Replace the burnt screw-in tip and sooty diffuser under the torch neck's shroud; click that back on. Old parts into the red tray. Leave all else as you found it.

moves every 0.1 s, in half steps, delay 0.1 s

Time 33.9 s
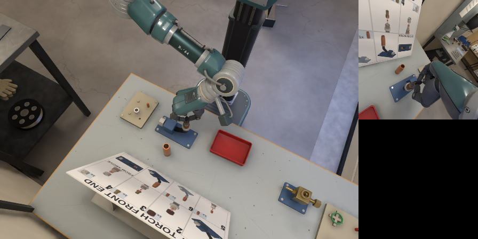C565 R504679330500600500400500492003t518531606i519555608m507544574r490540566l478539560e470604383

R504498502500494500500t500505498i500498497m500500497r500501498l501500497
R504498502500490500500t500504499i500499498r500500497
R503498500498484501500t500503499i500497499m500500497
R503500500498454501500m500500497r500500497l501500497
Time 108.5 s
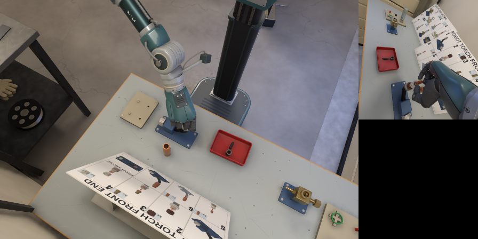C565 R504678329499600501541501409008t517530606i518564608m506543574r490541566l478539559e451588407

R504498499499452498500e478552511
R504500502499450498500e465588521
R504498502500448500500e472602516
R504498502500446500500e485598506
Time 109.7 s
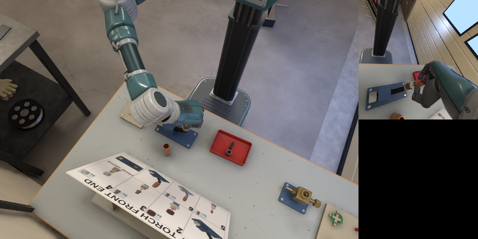C565 R505678330501600500584499555008t517530606i518564608m506543574r490541566l478539559e463619389

R502498503500416503500
R501500502501458504500
hold
hold
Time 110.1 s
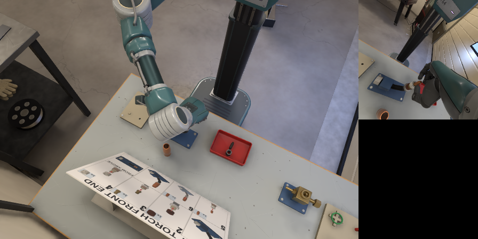C565 R506678330500600500557500582008t517530606i518564608m506543574r490541566l478539559e471618383

hold
hold
R503500500500502500500t500503500i500496500
Rt500505500i500495500
R504500502500504500500i500495500
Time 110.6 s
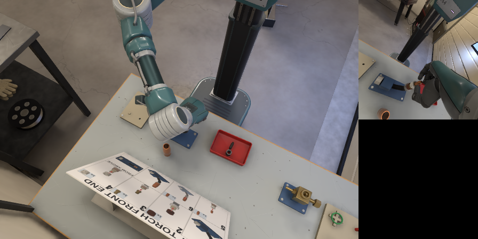C565 R505678330500600500558500581004t517533606i518561608m506543574r490541566l478539559e471618383

R504498502i501494500e502494499
R504498502500504500500t501497500i501494500
R503498500500504500500i501494500
R503500500498506501500t500500499i500499499
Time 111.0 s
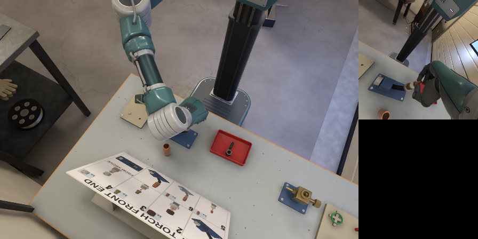C565 R506678330500600501560499580002t518532606i519555609m506543574r490541566l478539559e470617383

R503500500498506501500t500504498i500497497m500500498r500500499l501500499
R503500500500510500500t500507497i501495495m500500497r500500497l501500497
R503500500500520500500m500500497
R502498499500554500500i501493497m500500497r500500497
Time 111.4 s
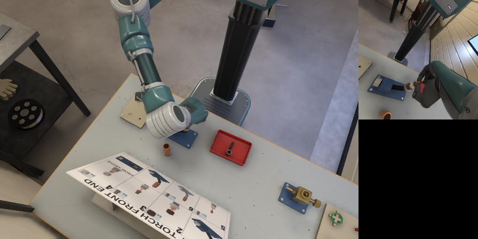C565 R505678330500600500567500574000t518535605i519555607m506543572r490541563l479539557e469618384

R502498499500588500500t500504499i501494498m500500497r500500497l501500498e440504550
R500498497500606500500t500503499i501495498m500500497l501501498
R499498498500610500500i501494497m500500497r500500497l500500498e428496574
R499500498500610500500t501505498m500500497r500500497l500500498
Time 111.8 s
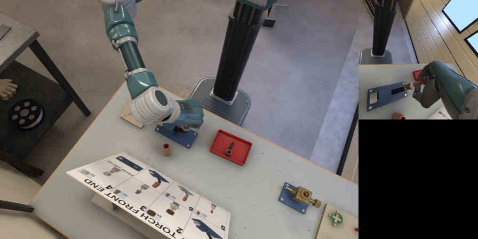C565 R505678329499600500599500515000t517535606i519555608m506543568r491541560l479540555e455618397

R499500498500608500500i501493496m500500497l500500498e444474569
R500500500500598500500t501506497i502492495m500500497r499501497l500501498
R500500500498588501500t501507497m500500497
R500500500498580501500m500501498l500501499e486432525
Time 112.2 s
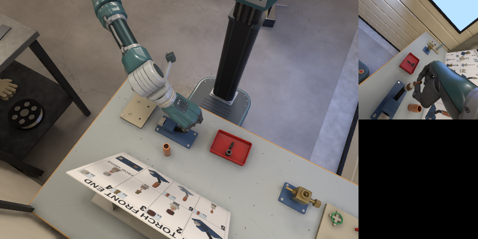C565 R505678329499600501585501447000t518535606i519555608m506544564r490541557l479540552e446611409

R501500502498570501500r500501499l500501499
R500500503500560500500m500501499
R500500503500554500500e514438495
R500502503500556500500
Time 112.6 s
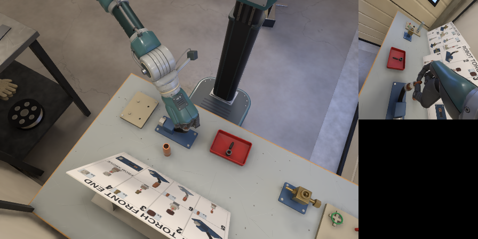C565 R504678329500600500553500415000t517535606i520555608m506545563r490542556l478541551e447597410

R500502503501558502500
R500500503500560500500
R500500503500562500500
R500500503500576500500e509522478
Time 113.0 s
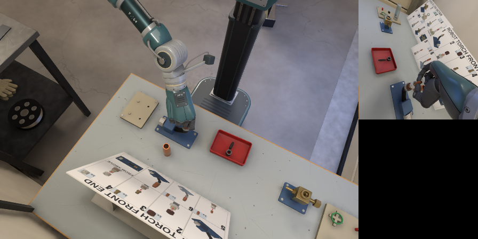C565 R504678329500600500514500401000t517535606i520555608m506545563r490542556l478541551e448596409

R500500503501594502500
R501500504501606502500e540516440
R501500504498610501500
R501500504500610503500e561518428
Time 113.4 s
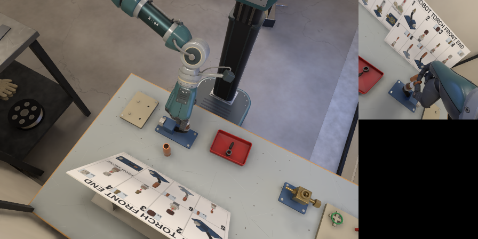C565 R504678330500600500446500416000t518535606i520555608m506545563r490542556l478541551e455600398

R502500503501610502500
R502500503501610502500e565526437
R504500505500608500500
R504500505501578502500
